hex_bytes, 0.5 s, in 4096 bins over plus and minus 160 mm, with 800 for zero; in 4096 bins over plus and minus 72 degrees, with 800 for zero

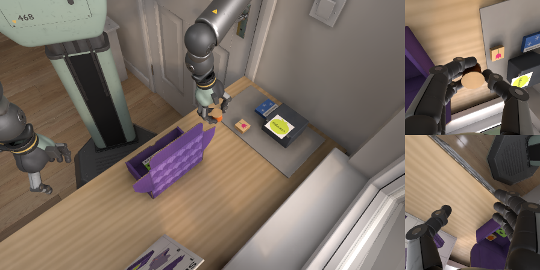R -365 656 309, 0 100 1, 2 -1 100, 72, tips 0 -46 145, 23 44 147, 0 44 147, -23 44 147. L 79 692 559, 28 96 1, 87 -25 42, 33, tips 0 26 145, 23 -3 144, 0 -25 147, -23 -16 147. Base. Camera 1608, 4 83 56, 100 -5 0

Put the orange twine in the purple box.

8017FA8038008008006AF80080080080080080080080080080080080068D22775D896770AA9DB7800800800800800800800800800800800800800800800
